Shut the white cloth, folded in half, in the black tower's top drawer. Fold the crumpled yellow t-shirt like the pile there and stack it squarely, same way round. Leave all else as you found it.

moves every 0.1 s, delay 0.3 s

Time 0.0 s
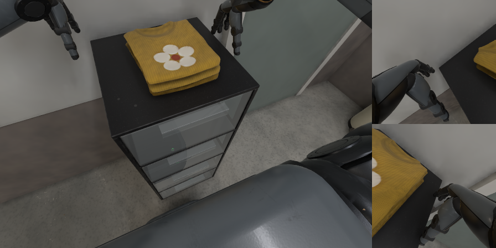C558 R532573371500600500461500592096t517487622i529606624m506607625r482607621e612547300 L429562352500600500539500408096t517513622i529394623m506393625r482393621e386543260 E477558

hold
E508497
E530490
E561480
E594469
E621459
E639453
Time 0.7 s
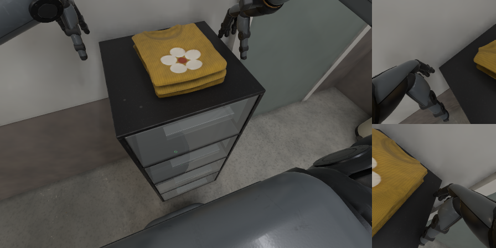C556 R546574367500600500472500596096t517487622i529606624m506607625r482607621e619547287 L442562359500600500528500404096t517513622i529394623m506393625r482393621e390543272 E484556

E646451
E641453
E624459
E597468
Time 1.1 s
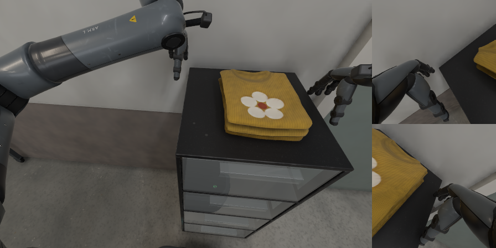C545 R611577320500600500527500596096t517487622i529606624m506607625r482607621e630551214 L519566369500600500473500404096t517513622i529394623m506393625r482393621e428547323 E516545

E562479
hold
hold
hold
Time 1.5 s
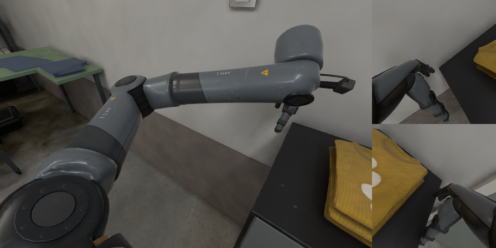C536 R640581260500600500567500574096t517487622i529606624m506607625r482607621e609554157 L579569345500600500433500426096t517513622i529394623m506393625r482393621e477550345 E543536

hold
hold
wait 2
E512497
E537491
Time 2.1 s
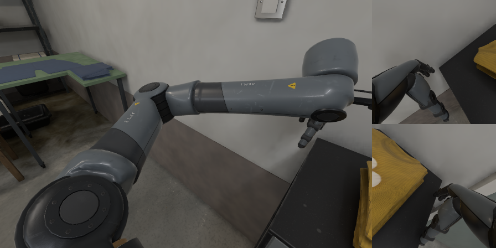C535 R641581254500600500570500571096t517487622i529606624m506607625r482607621e606554152 L584569342500600500430500429096t517513622i529394623m506393625r482393621e482550346 E545535

E571483
E600476
E616472
E614472
E594477
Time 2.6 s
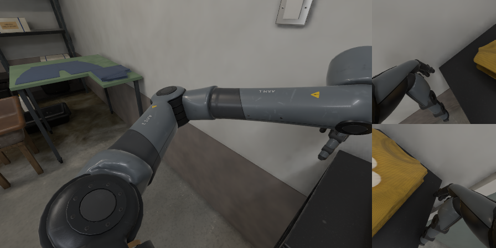C532 R643582228499600500582500557096t517487622i529606624m506607625r482607621e590555134 L603570324500600500418500443096t517513622i529394623m506393625r482393621e504551347 E556532

E560485
hold
hold
hold
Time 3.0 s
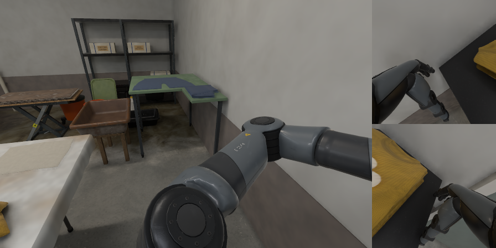C526 R628584164500600500599500514096t517487622i529606624m506607625r482607621e539558104 L635573268500600500401500486096t517513622i529394623m506393625r482393621e557554333 E582526

hold
hold
hold
E499500
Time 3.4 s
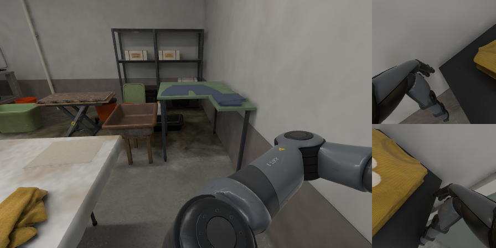C525 R624585156500600500600500508096t517487622i529606624m506607625r482607621e531558102 L638573259500600500400500492096t517513622i529394623m506393625r482393621e564554329 E586525

E492500
E477500
E457500
E434500
E411500
E390500
E371500
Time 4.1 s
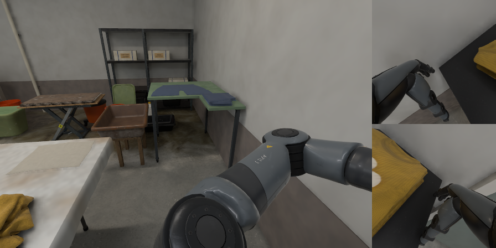C525 R631585171500600500598500519096t517487622i529606624m506607625r482607621e545558106 L633573275500600500402500481096t517513622i529394623m506393625r482393621e552554335 E579525

E355500
E341500
E330500
E322500
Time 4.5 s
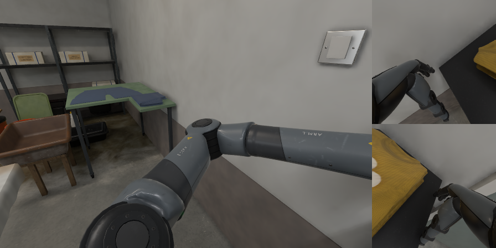C525 R643585237500600500578500563096t517487622i529606624m506607625r482607621e596558140 L596573330500600500422500437096t517513622i529394623m506393625r482393621e496554346 E552525

E317500
E316500
E319500
E324500
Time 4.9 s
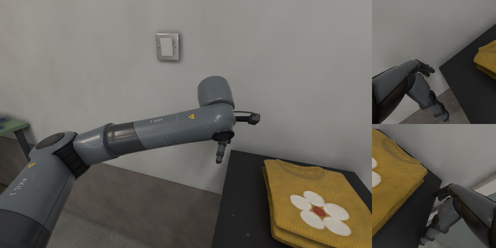C525 R599585330500600500515500599096t517487622i529606624m506607625r482607621e631558227 L502573367500600500485500401096t517513622i529394623m506393625r482393621e417554311 E509525

E333500
E345500
E360500
E378500
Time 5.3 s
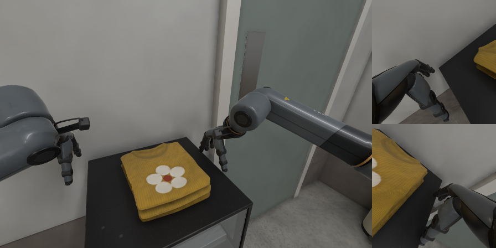C525 R497585369500600499440500580096t517487622i529606624m506607625r482607621e593558319 L403573325500600500560500420096t517513622i529394623m506393625r482393621e383554226 E464525

E398500
E419500
E442500
E466500
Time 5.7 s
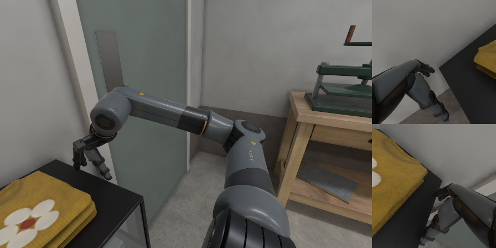C525 R418585341500600500405500532096t517487622i529606624m506607625r482607621e525558354 L365573251500600500595500468096t517513622i529394623m506393625r482393621e406554158 E429525

hold
hold
hold
hold
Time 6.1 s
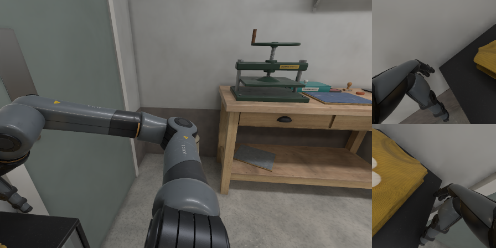C525 R393585317500600500400500508096t517487622i529606624m506607625r482607621e493558356 L363573217500600500600500492096t517513622i529394623m506393625r482393621e426554137 E415525

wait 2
E501501
E513505
E538513
E570525
E602536
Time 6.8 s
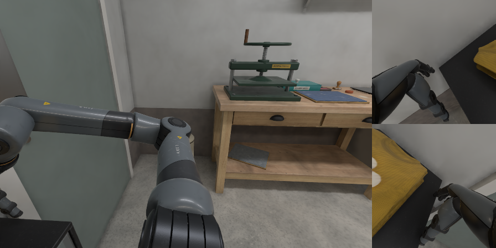C525 R392585316500600500400500507096t517487622i529606624m506607625r482607621e492558356 L363573216500600500600500493096t517513622i529394623m506393625r482393621e426554136 E414525

E627545
E643550
E648552
E642550
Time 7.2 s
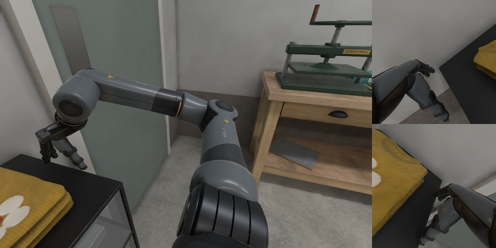C533 R434582352500600500410500544096t517487622i529606624m506607625r482607621e541555351 L369570270500600500590500456096t517513622i529394623m506393625r482393621e397551173 E437533

E625544
E599535
E565523
hold
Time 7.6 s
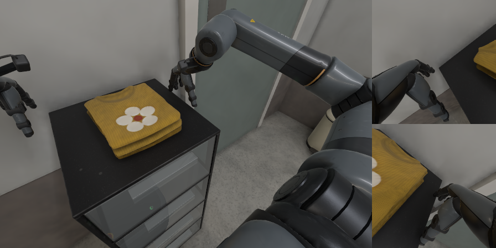C545 R518577371500600499453500588096t517487622i529606624m506607625r482607621e605550307 L418565342500600500547500412096t517513622i529394623m506393625r482393621e384547246 E472545

hold
hold
hold
hold
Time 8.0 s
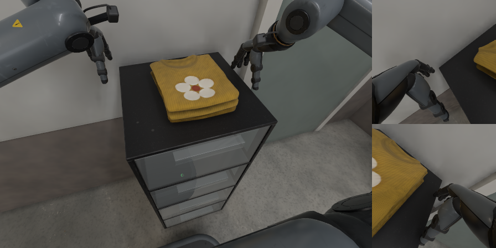C550 R549576365500600500474500596096t517487622i529606624m506607625r482607621e620549283 L445564359500600500526500404096t517513622i529394623m506393625r482393621e391545273 E485550

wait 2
R500499500 L500499500
R500495500e500495500 L500495500e500495500
R500490500e500490500 L500490500e500490500
R500485500e500485500 L500485499e500485500
R500482499e500482500 L500482499e500482500
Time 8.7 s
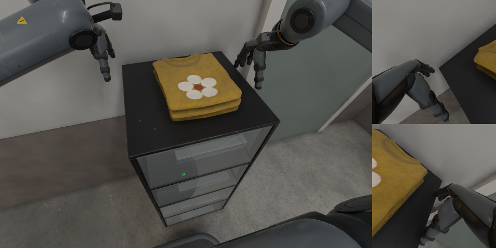C550 R550575364500600499474501597096t517487622i529606624m506607625r482607621e620549283 L446564359500600500526500403096t517513622i529394623m506393625r482393621e391545273 E485550

R500478499e500478500 L500478500e500478500
R500474500e500476500 L500474500e500476500
R500473500e499477501 L500474500e501477501
R500480500e500482501 L500480500e501482501
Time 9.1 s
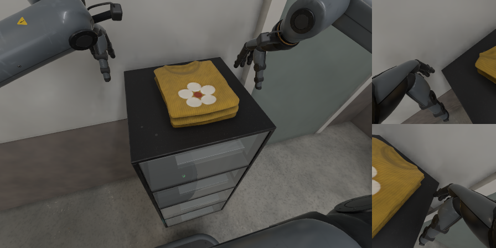C550 R550576364500600499474500597096t517487622i529606624m506607625r482607621e620549283 L446564359500600500526500403096t517513622i529394623m506393625r482393621e391545274 E485550

R500481500e500482500 L500481500e501481501
R500481500e500480500 L500481500e500481500
R500480500e500479500 L500479500e500480500
R500479500e500479500 L500479500e500479500
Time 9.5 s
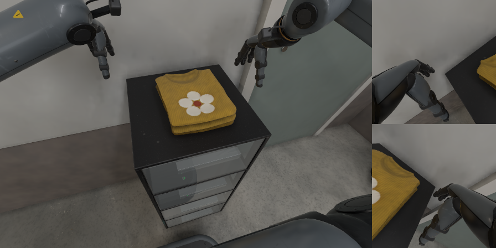C550 R550574364500600499474501597096t517487622i529606624m506607625r482607621e620548283 L446562359500600500526500403096t517513622i529394623m506393625r482393621e391544274 E485550

R500479500e500480500 L500480500e500479500
R500479500e500480500 L500479500e500479500
R500480500e500480500 L500480499e500480500
R500479500e500479500 L499479499e500479500
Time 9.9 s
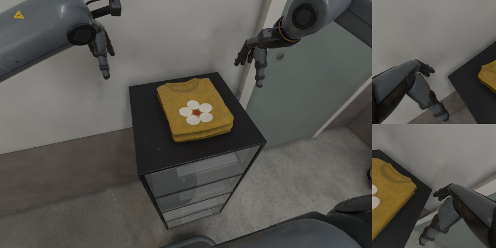C550 R550574364500600500474500597096t517487622i529606623m506607625r482607621e620548283 L446562359500600500526500403096t517513622i529394623m506393625r482393621e391545274 E485550

R500479499e500478500 L500478500e500478500
R499479499e500478500 L500478500e500478500
R500477500e500477500 L500477500e500477500
R500477500e500477500 L500478500e500477500
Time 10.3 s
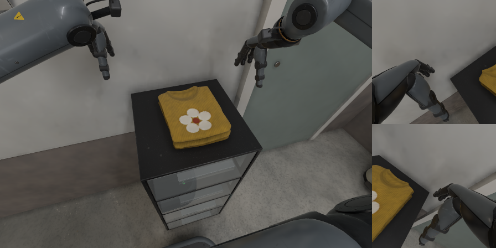C550 R550574364500600499474501597096t517487622i529606623m506607625r482607621e620549283 L446562359500600500526500403096t517513622i529394623m506393625r482393621e391545274 E485550

R500477500e500477500 L500478500e500478500
R500477500e500478500 L500477500e500478500
R500479500e500480500 L500479500e500479500
R500480500e500480500 L500480500e500480500
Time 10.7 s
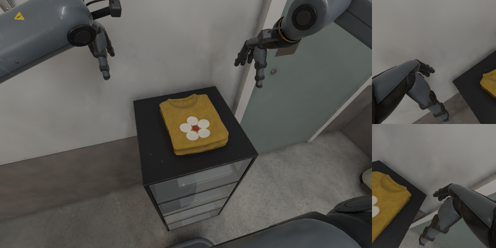C550 R550574364500600499474501597096t517487622i529606624m506607625r482607621e620548283 L446563359500600500526500403096t517513622i529394623m506393625r482393621e391545274 E485550

R500481500e500480500 L500480500e500480500
R500481500e500480500 L500480499e500480500
R500482499e500480499 L500483499e499480500
R500485499e501482499 L500486500e498483498
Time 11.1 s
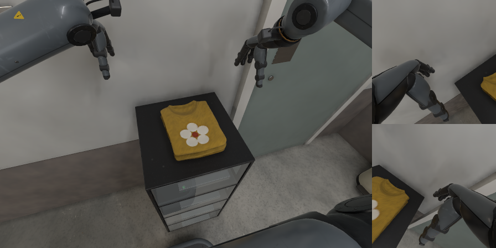C550 R550574364500600499474500597096t517487622i529606624m506607625r482607621e620548283 L446562359500600500526500403096t517513622i529394623m506393625r482393621e391544274 E485550

R500491500e500489500 L500491500e499489499
Re500496500 L500496500
R500499500
hold
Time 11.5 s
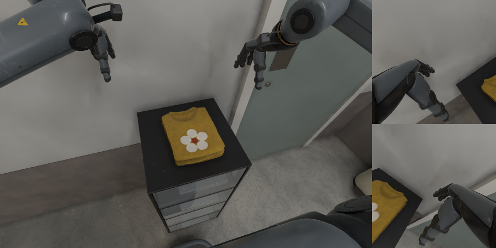C550 R550576364500600500474500597096t517487622i529606623m506607625r482607621e620549283 L446564359500600500526501403096t517513622i529394623m506393625r482393621e391546274 E485550

hold
hold
E503500
E518499
E543499
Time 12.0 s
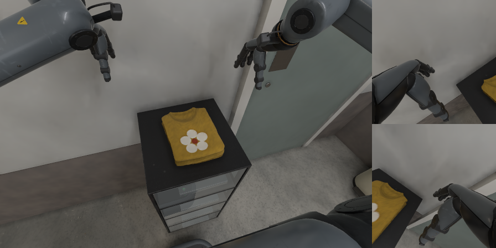C550 R550576364500600499474500597096t517487622i529606623m506607625r482607621e620549283 L446564359500600500526500403096t517513622i529394623m506393625r482393621e391545273 E485550

E573498
E602498
E627498
E646497
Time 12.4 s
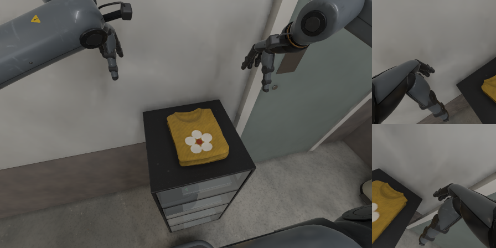C550 R563576359500600500484500599096t517487622i529606623m506607625r482607621e625549270 L459564364500600500516500401096t517513622i529394623m506393625r482393621e396545285 E491550

E660497
E666497
E664497
E654497
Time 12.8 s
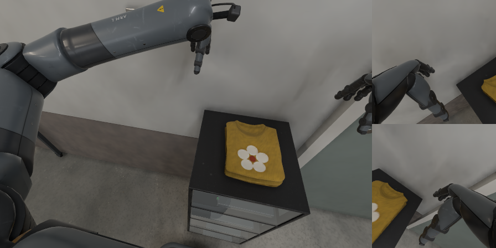C549 R621576307500600500538500592096t517487622i529606623m506607625r482607621e627549200 L535564367500600500462500408096t517513622i529394623m506393625r482393621e440545332 E523549

E638497
E616498
E588498
E557499
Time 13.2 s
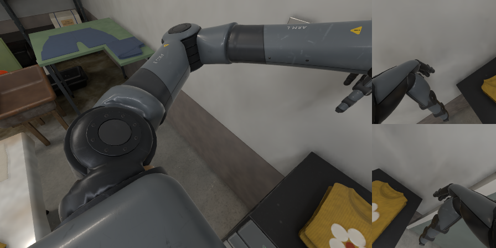C548 R642576212499600500589500545096t517487622i529606623m506607625r482607621e577549126 L615564313500600500411500455096t517513622i529394623m506393625r482393621e520546349 E563548

hold
hold
hold
hold
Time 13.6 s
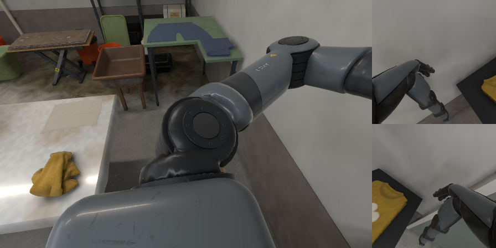C548 R625576162500600500600500510096t517487622i529606623m506607625r482607621e533550106 L637565266500600500400500490096t517513622i529394623m506393625r482393621e562546334 E585548

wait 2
L499500501
L496501505
L491502509
L486503515
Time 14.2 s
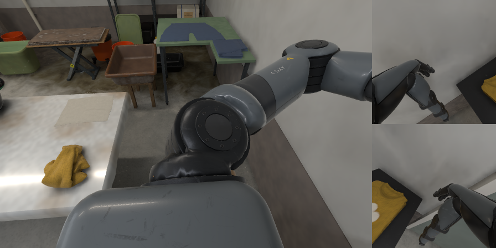C548 R623576159500600500600500507096t517487622i529606623m506607625r482607621e530550106 L638565262500600500400500493096t517513622i529394623m506393625r482393621e564546332 E586548

L483504520
L480505523
L477505525
L476505526
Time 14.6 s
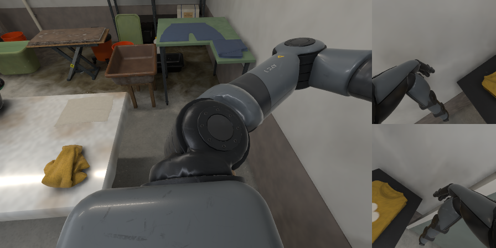C548 R623576159499600500600500507096t517487622i529606623m506607625r482607621e530550106 L632566268501600500400501493096t517513622i529394623m506393625r482393621e558547339 E586548

L476505527500500501500
L476506527
L476506527
L476505526
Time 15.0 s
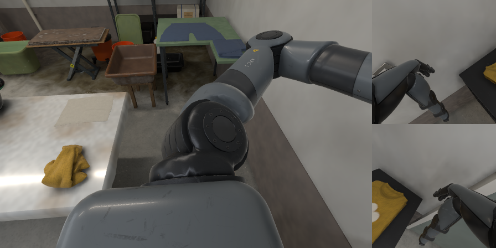C548 R623576159499600500600500507096t517487622i529606624m506607625r482607621e530550106 L622568280501600500400501493096t517513622i529394623m506393625r482393621e545546349 E586548

L477505527
L479505525
L482504521
L486503516499499500500
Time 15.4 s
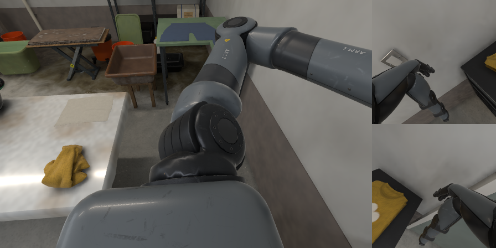C548 R623576159499600500600501507096t517487622i529606623m506607625r482607621e530550105 L612571291500600501400500493096t517513622i529394623m506393625r482393621e526540356 E586548

L490502511
L495501506500500501500
L499500502
hold
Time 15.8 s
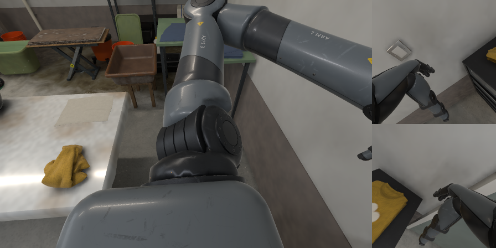C548 R623576159500600500600500507096t517487622i529606623m506607625r482607621e530550106 L605572298501600500400501493096t517513622i529394623m506393625r482393621e511530356 E586548

hold
E498500
E486500
E462502
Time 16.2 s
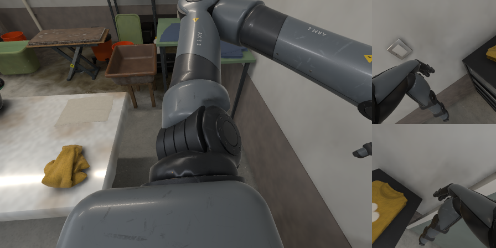C548 R623576159499600500600500507096t517487622i529606623m506607625r482607621e530550105 L605573299500600500400500493096t517513622i529394623m506393625r482393621e510529356 E586548

E431503
E401505
E375506
E355507
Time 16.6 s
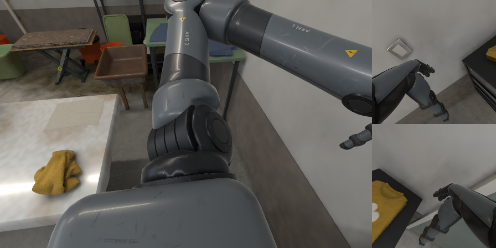C548 R632576176500600500598500521096t517487622i529606623m506607625r482607621e547549111 L595572312500600500402500479096t517513622i529394623m506393625r482393621e494529356 E578548

E344507
E342507
E349507
E365506
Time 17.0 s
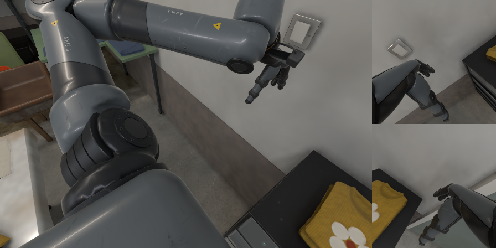C550 R641576258500600500570500571096t517487622i529606623m506607625r482607621e606549156 L534572350500600500430500429096t517513622i529394623m506393625r482393621e426528331 E545550

E389505
E419504
E453502
hold
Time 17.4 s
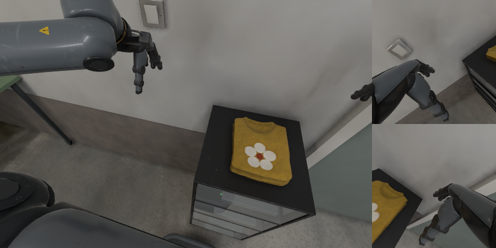C552 R600575333500600500516500599096t517487622i529606623m506607625r482607621e631548230 L460571348500600500484500401096t517513622i529394623m506393625r482393621e382528269 E509552

hold
hold
hold
hold
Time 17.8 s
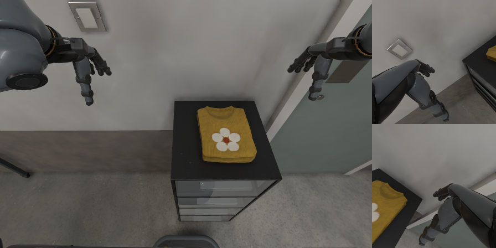C552 R583575348500600500500500600096t517487622i529606623m506607625r482607621e629548251 L442571340500600500500500400096t517513622i529394623m506393625r482393621e378528249 E500552

hold
B500500499
B500500493
B500500480
B500500464
R502500500 L502500500 B500500450
R503500499 B500500440
